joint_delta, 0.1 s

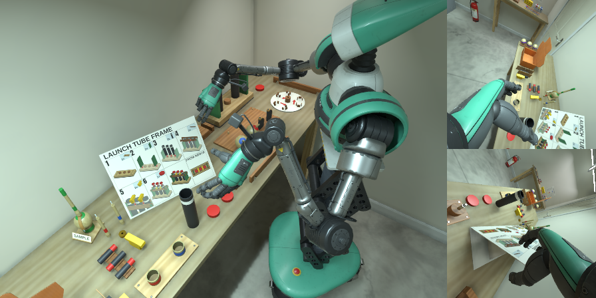R joints 40 39 -34 102 -118 67 131, 544 -132 275, 47 -7 -88, 22 98 3, 65, tips 15 6 125, 24 86 125, 6 87 125, -10 40 66, -22 39 60. L joints 21 43 15 135 37 -111 120, 440 340 452, 72 -43 -54, -21 -88 42, 96, tips 15 12 123, 21 -106 124, 4 -106 125, -13 -107 122, -28 -104 102. Torso joints 438. Base. Camera 300 863 1057, 12 -71 -70, -99 -11 -6

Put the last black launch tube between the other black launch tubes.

R527433453485450501526501t500499500i500500500m500500500r500500500l500500500 L500500501500501500500500 B500500500
